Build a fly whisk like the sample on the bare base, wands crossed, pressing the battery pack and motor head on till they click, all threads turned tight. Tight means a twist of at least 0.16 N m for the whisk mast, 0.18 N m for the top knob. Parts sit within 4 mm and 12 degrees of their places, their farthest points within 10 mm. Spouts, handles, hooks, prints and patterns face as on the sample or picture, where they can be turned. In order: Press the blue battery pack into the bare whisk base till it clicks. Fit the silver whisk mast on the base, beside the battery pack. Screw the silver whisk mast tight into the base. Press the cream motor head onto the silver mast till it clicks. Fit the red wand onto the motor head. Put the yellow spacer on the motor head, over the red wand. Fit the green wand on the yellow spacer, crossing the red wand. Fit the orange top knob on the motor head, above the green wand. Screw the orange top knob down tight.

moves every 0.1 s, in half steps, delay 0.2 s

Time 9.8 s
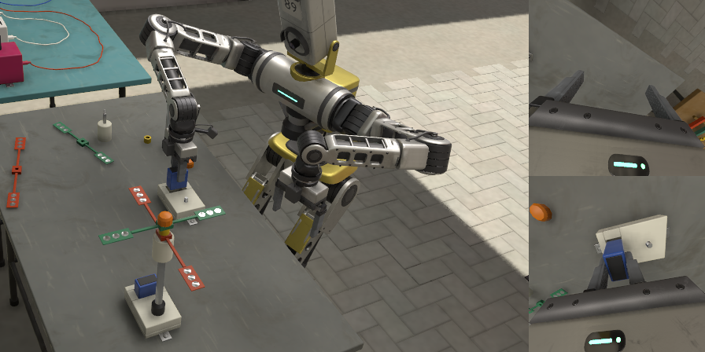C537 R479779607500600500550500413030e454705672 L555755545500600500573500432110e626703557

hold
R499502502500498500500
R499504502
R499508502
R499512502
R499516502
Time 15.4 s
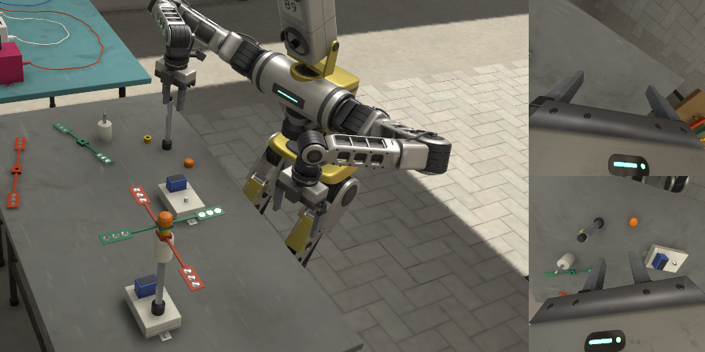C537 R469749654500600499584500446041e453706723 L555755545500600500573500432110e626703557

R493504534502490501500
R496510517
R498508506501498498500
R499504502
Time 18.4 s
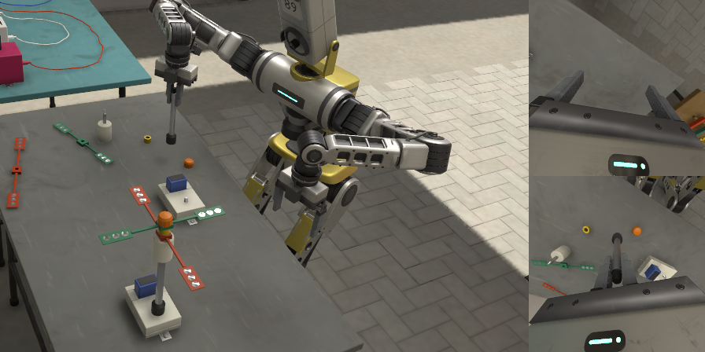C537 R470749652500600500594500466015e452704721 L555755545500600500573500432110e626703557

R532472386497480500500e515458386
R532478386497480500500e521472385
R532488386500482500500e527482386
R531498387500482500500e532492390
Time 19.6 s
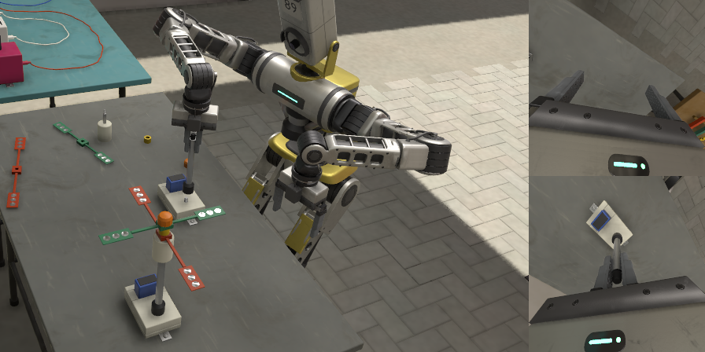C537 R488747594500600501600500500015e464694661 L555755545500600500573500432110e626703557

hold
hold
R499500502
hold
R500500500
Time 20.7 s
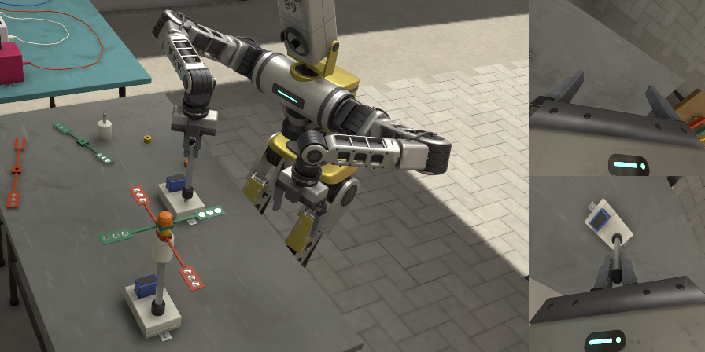C537 R488750593500600500600500500015e464695661 L555755545500600500573500432110e626703557

R498512499
R500514500
R500512500
R500508500500502500500
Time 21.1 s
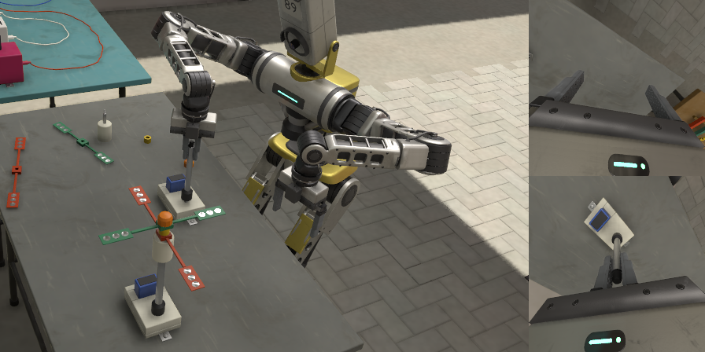C537 R487752593500600500600500500015e463696661 L555755545500600500573500432110e626703557

R498502499497522500500
R498502499499546502500e505486503
R498502499500576500500
R498504499499600502500
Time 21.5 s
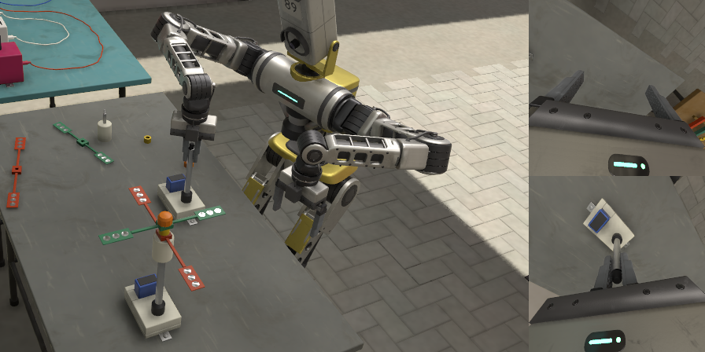C537 R487754594500600500600500494015e463697661 L555755545500600500573500432110e626703557

R500504500499610502500e512476504
R499504502499612502500 L500500500
R499502502499612502500
R499502502500612500500e518474503
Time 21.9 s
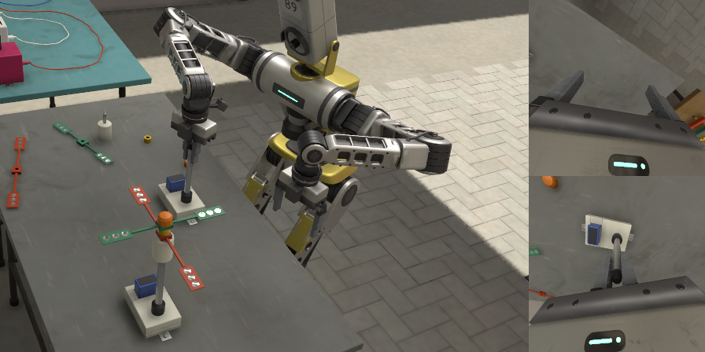C537 R487754593500600500575500434015e465693661 L555755545500600500573500432110e626703557

R499502502500612500500
R500502503500612500500
R500502503500612500500e522472501
R500502503502610501500
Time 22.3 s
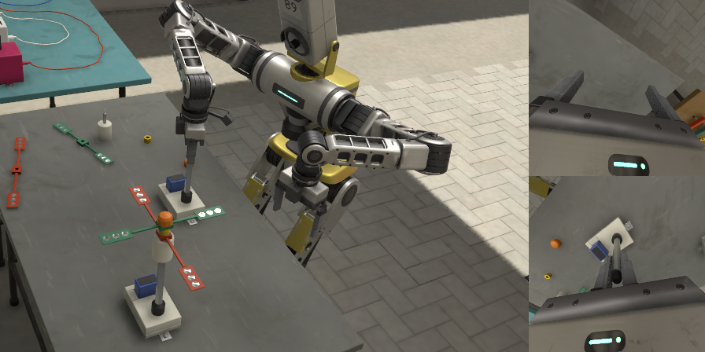C537 R488754593500600500504500400015e468688662 L555755545500600500573500432110e626703557

R502502504502610501500
R502502504500612500500e528474498
R503502502502612501500
R503502502500612500500e520484497
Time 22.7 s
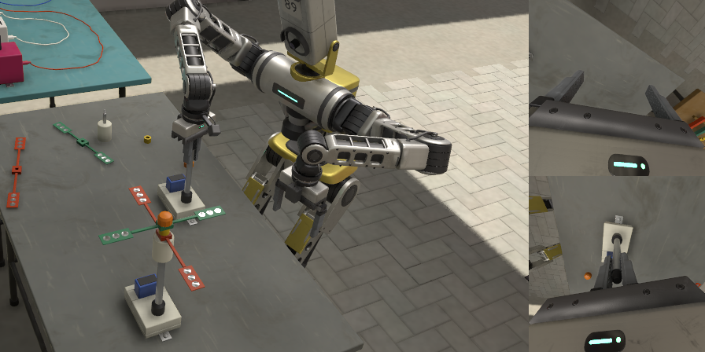C537 R488754593500600499430500428015e472682662 L555755545500600500573500432110e626703557

R503502502500612500500e511490498
R503502502500612500500e507494497
R504502501500612500500e501500498
R504502501501610498500e497504498
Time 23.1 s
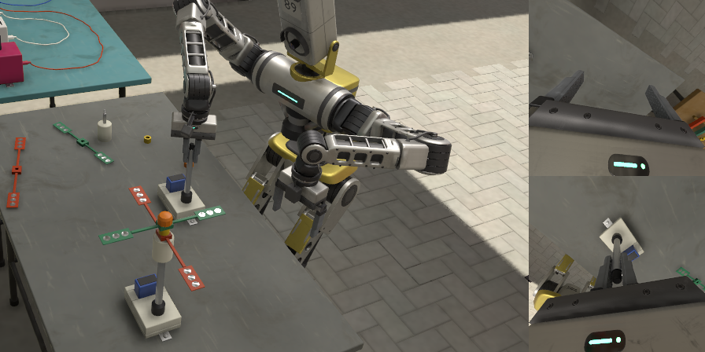C537 R487754593500600499401500512015e477678662 L555755545500600500573500432110e626703557

R504502501500610500500e500502497
R504502501500612500500e501500498
R504502501500612500500e501500498
R504502498500612500500e504500498
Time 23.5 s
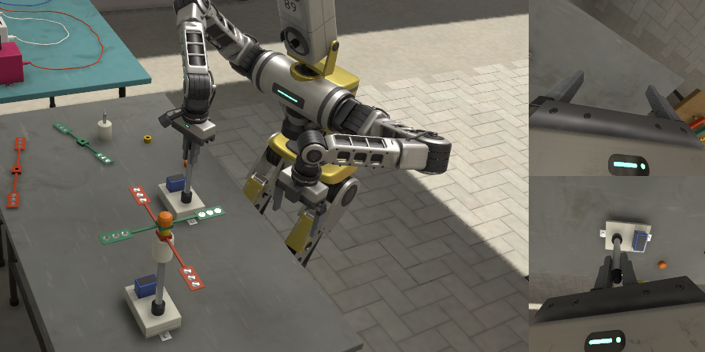C537 R487754593499600500432500573015e477679662 L555755545500600500573500432110e626703557

R504502498500612500500e501500498
R504502498498612499500e498502499
R502502497498610499500
R502502497498610499500
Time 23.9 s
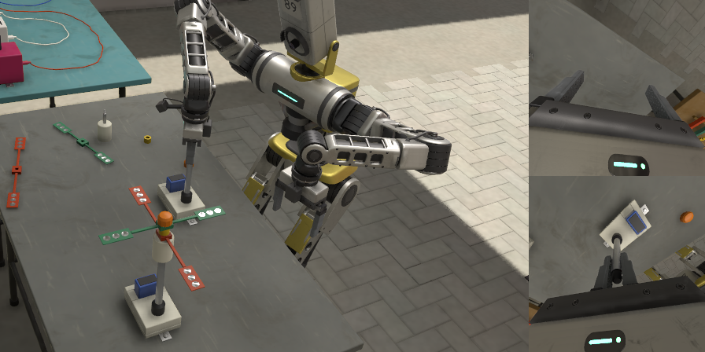C537 R487754593499600500517500598015e477679661 L555755545500600500573500432110e626703557

R502502497498612499500
R501502498498608499500
R501502498498590499500
R500502497500566500500
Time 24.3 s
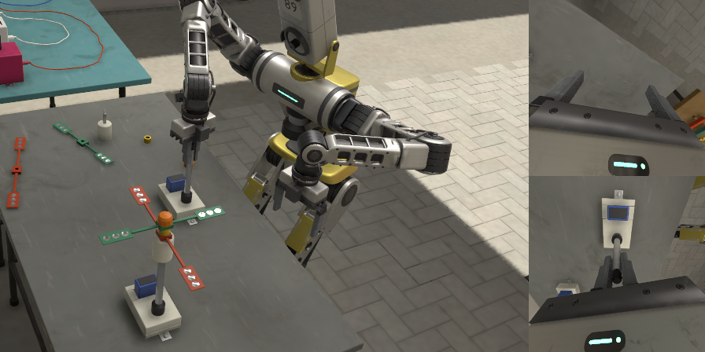C537 R487754593500600500577500564015e481676661 L555755545500600500573500432110e626703557

R500502497500536500500
hold
hold
R500502497500478500513
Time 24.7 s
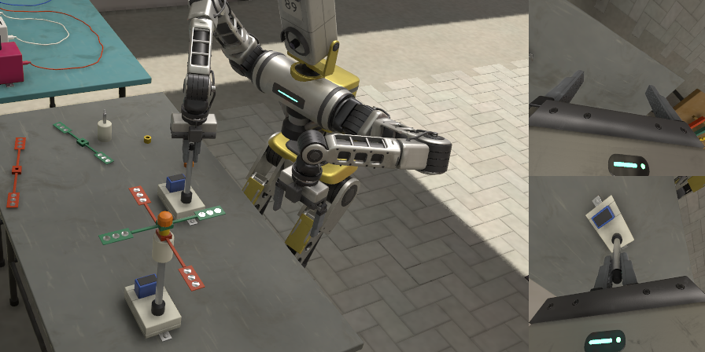C537 R487754593500600501598500519015e486673660 L555755545500600500573500432110e626703557

R500502497500452500500
R500502497500424500500
R500500500498404499500
R502498501498394499500
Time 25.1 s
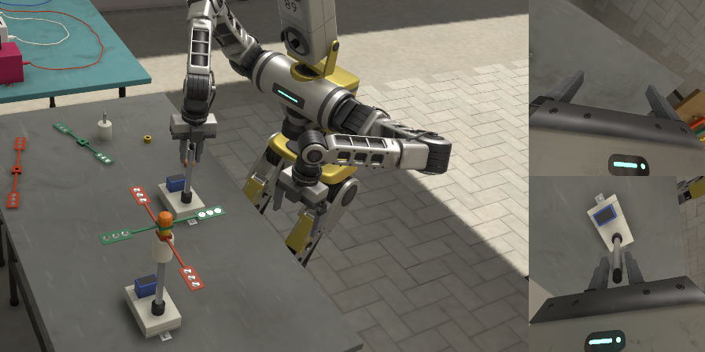C537 R487754593500600500594500534028e484674660 L555755545500600500573500432110e626703557

R500500503500394500500
R500500500500394500500
R500500500500392500500
R500500500500392500500
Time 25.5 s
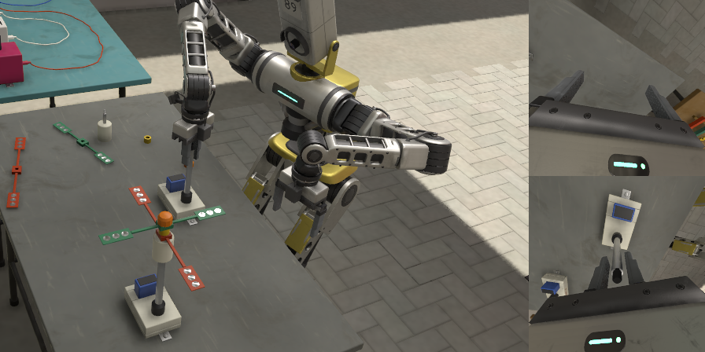C537 R487754593500600500547500588028e477679662 L555755545500600500573500432110e626703557

R500500500500392500500e480520501
R500500500500394500500
R500500500500394500500
R500500500500392500500
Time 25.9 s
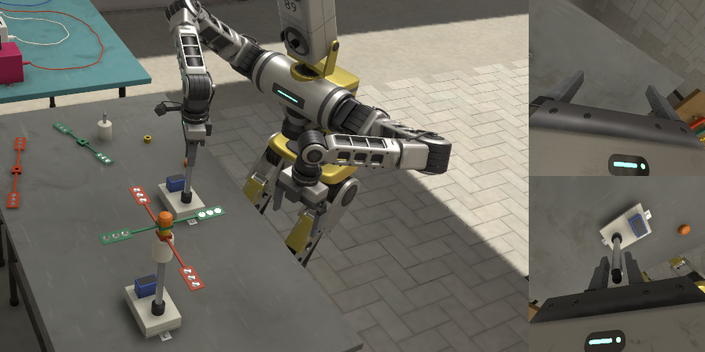C537 R487754593500600500470500595028e471684662 L555755545500600500573500432110e626703557

R500500500500392500500
R500500500500394500500
R500500500500394500500e488518499
R500500500500392500500
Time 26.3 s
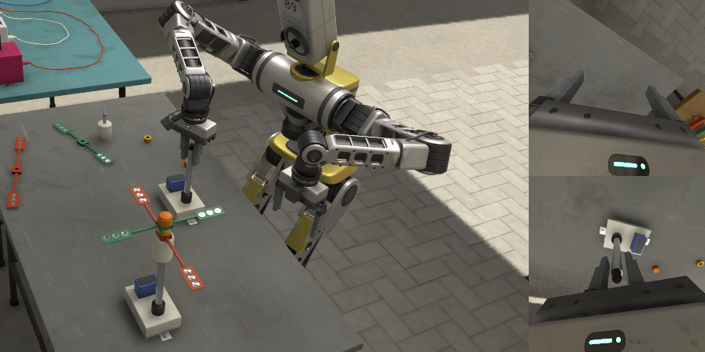C537 R487754593500600500411500546028e467689662 L555755545500600500573500432110e626703557

R502500501500392500500
R502500501500392500500
R500500500500394500500
R501500498500394500500e492516497
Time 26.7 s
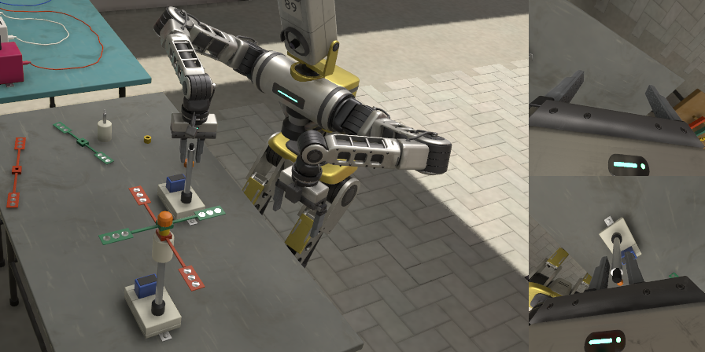C537 R487754593500600500408500461028e464695661 L555755545500600500573500432110e626703557

R500500500500392500500
R500500500500392500500
R500500500500392500500
R500500500500392500500
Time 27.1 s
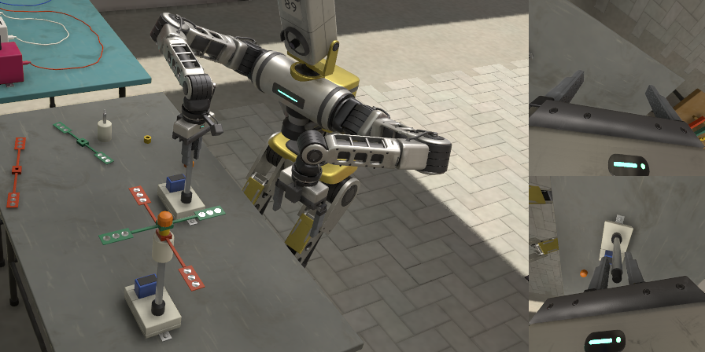C537 R487754593500600500454500411028e462698661 L555755545500600500573500432110e626703557

R500500500500394500500e497512498
R500500500500394500500
R500498500500392500500
R500500500502392501500
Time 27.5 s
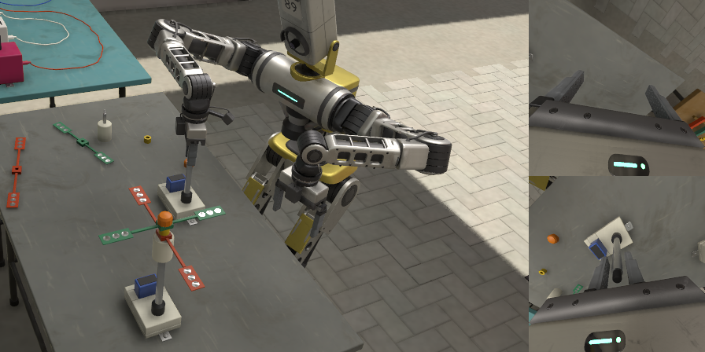C537 R487754593500600499530500405028e461702660 L555755545500600500573500432110e626703557

R500500500502392501500
R502500501500392500500e498510496
R500500500500396500500
R500500500500416500500
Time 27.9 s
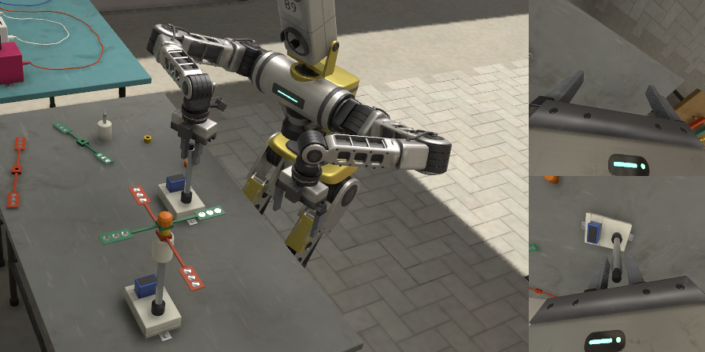C537 R488754593500600500593500464028e460706659 L555755545500600500573500432110e626703557

R500500500500442500472
R500500500500488500500
R500500500500536500500
R501500498500576500500
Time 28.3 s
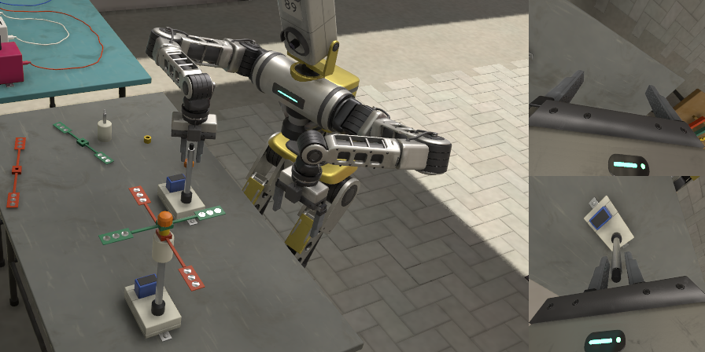C537 R487754593500600500599500516028e459708659 L555755545500600500573500432110e626703557

R500500500500600500500e505480503
R502500501500608500500
R502500501500610500500
R500500500500612500500
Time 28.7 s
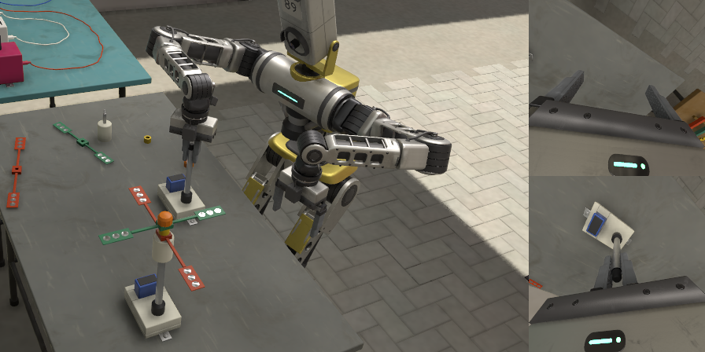C537 R487754593500600500595500468015e460705659 L555755545500600500573500432110e626703557

R502500501500612500500
R502500501500612500500
R500500500500612500500e508478503
R502500501500612500500
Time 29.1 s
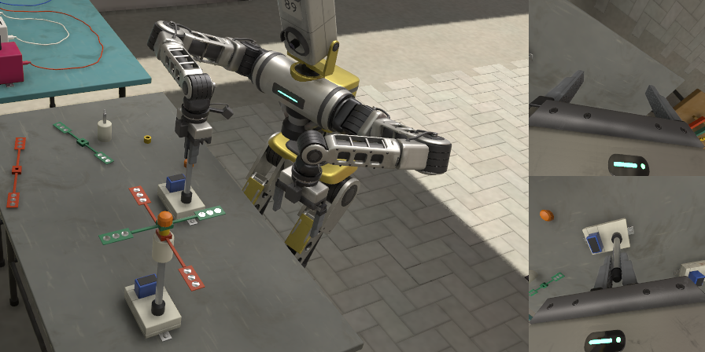C537 R487754593500600500542500409015e460703660 L555755545500600500573500432110e626703557

R502500501500612500500
R500500500500612500500
R502500501500612500500e510478503
R502500501500612500500
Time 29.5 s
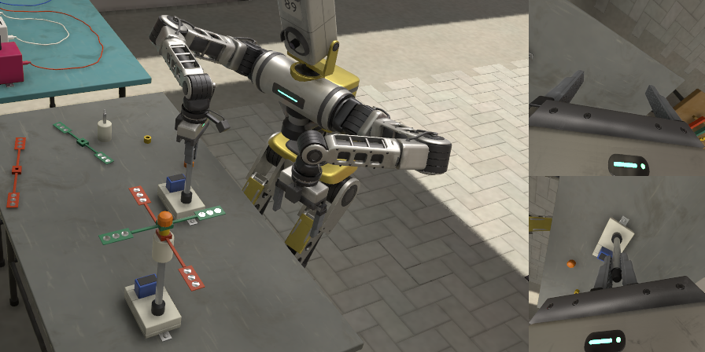C537 R487754593500600500453500412015e462698661 L555755545500600500573500432110e626703557

R503500500500612500500
R502500501500612500500
R502500501500612500500e515474503
R502500501500612500500
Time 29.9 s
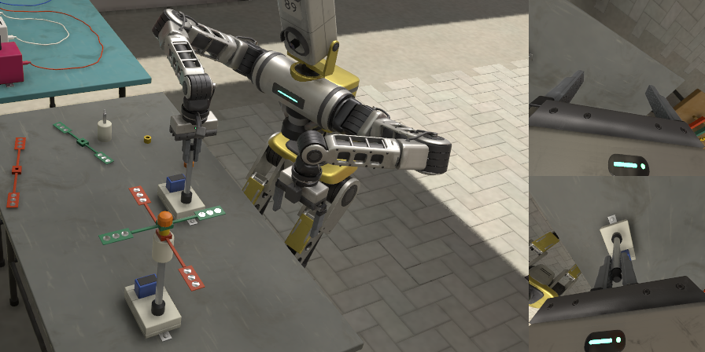C537 R487754593500600500403500474015e464693661 L555755545500600500573500432110e626703557

R502500501500612500500
R503500500500612500500
R503500500500612500500e522472501
R502500501500612500500
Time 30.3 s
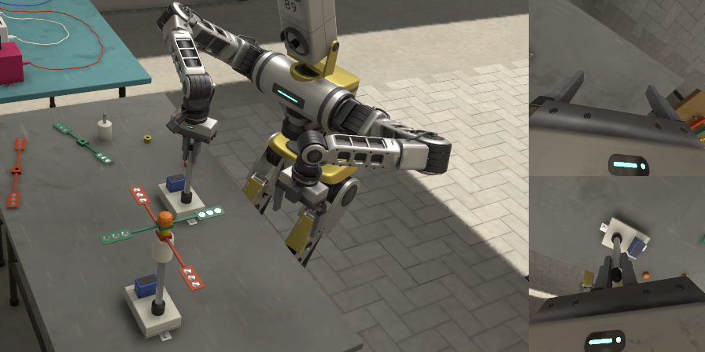C537 R487754593500600500410500544015e467689662 L555755545500600500573500432110e626703557

R502500501500612500500
R502500501500612500500
R503500500500612500500
R503500500500610500500
